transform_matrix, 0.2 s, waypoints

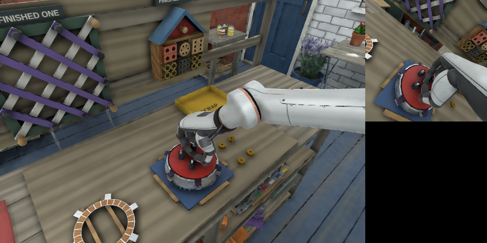R 578 50 90, -1 0 -100, 100 1 -1, 8, tips 24 44 155, 26 82 157, 9 64 89, -14 60 80, -31 59 73. Base. Camera 238 390 614, 59 -51 -63, -63 -77 3
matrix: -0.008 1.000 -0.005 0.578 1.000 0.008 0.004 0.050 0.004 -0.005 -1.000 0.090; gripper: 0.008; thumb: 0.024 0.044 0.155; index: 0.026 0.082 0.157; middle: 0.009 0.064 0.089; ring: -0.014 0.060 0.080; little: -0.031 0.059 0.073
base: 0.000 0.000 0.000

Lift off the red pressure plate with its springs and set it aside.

matrix: -0.008 1.000 -0.004 0.577 1.000 0.008 0.005 0.051 0.005 -0.004 -1.000 0.101; gripper: 0.000; thumb: 0.025 0.051 0.153; index: 0.027 0.075 0.154; ring: -0.014 0.060 0.079; little: -0.030 0.059 0.073
